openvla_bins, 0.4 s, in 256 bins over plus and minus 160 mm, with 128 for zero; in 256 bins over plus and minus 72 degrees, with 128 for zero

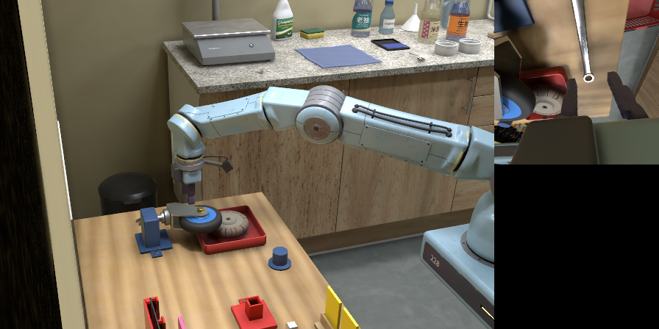R -140 83 1482, -2 89 45, -36 -43 83, 42. Base. Camera 795, 2 -89 -45

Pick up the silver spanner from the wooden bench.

127 131 132 128 128 128 75 128 128 128
